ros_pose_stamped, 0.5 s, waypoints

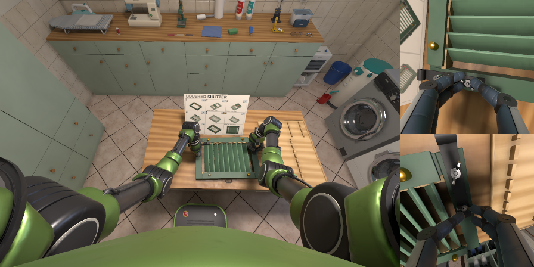R 515 -352 73, -21 -19 -96, -6 -98 20, 10, tips 0 -14 145, 12 14 147, -12 13 146. L 509 14 66, 20 -18 -96, -98 -5 -20, 11, tips 0 14 146, 12 -13 147, -12 -14 147. Base. Camera 101 -1 998, 49 1 -87, 2 -100 0
right_pose: {position: {x: 0.5149, y: -0.3520, z: 0.0728}, orientation: {x: 0.989, y: -0.041, z: -0.103, w: 0.099}}
right_gripper: {position: 0.0102}
right_thumb: {thumb_x: 0.0000, thumb_y: -0.0137, thumb_z: 0.1450}
right_index: {index_x: 0.0115, index_y: 0.0141, index_z: 0.1468}
right_middle: {middle_x: -0.0115, middle_y: 0.0131, middle_z: 0.1463}
left_pose: {position: {x: 0.5089, y: 0.0137, z: 0.0662}, orientation: {x: -0.711, y: 0.689, z: -0.138, w: 0.005}}
left_gripper: {position: 0.0109}
left_thumb: {thumb_x: 0.0000, thumb_y: 0.0145, thumb_z: 0.1460}
left_index: {index_x: 0.0115, index_y: -0.0133, index_z: 0.1466}
left_middle: {middle_x: -0.0115, middle_y: -0.0137, middle_z: 0.1467}
base: {forward: 0.0000, left: 0.0000, turn_left: 0.000}

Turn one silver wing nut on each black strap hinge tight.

right_pose: {position: {x: 0.5167, y: -0.3563, z: 0.0838}, orientation: {x: 0.855, y: 0.499, z: -0.033, w: 0.136}}
right_gripper: {position: 0.0112}
right_thumb: {thumb_x: 0.0000, thumb_y: -0.0146, thumb_z: 0.1450}
right_index: {index_x: 0.0115, index_y: 0.0141, index_z: 0.1471}
right_middle: {middle_x: -0.0115, middle_y: 0.0126, middle_z: 0.1464}
left_pose: {position: {x: 0.5088, y: 0.0138, z: 0.0662}, orientation: {x: -0.711, y: 0.689, z: -0.138, w: 0.005}}
left_gripper: {position: 0.0105}
left_thumb: {thumb_x: 0.0000, thumb_y: 0.0150, thumb_z: 0.1457}
left_index: {index_x: 0.0115, index_y: -0.0131, index_z: 0.1468}
left_middle: {middle_x: -0.0115, middle_y: -0.0131, middle_z: 0.1468}
